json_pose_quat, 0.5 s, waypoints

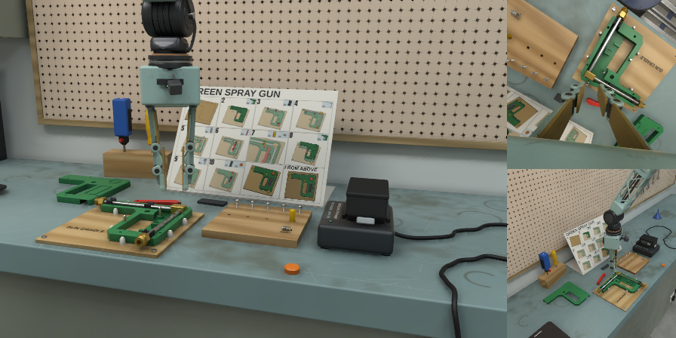R 831 24 87, 0 0 -100, -38 92 0, 34. Camera -65 -394 349, 94 25 -24, 26 -97 1
{"arm": {"position": [0.831, 0.024, 0.087], "rotation": [0.001, -0.195, 0.981, 0.000], "gripper": 0.034}}

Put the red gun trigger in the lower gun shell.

{"arm": {"position": [0.851, 0.068, 0.088], "rotation": [0.001, -0.472, 0.881, 0.001]}}
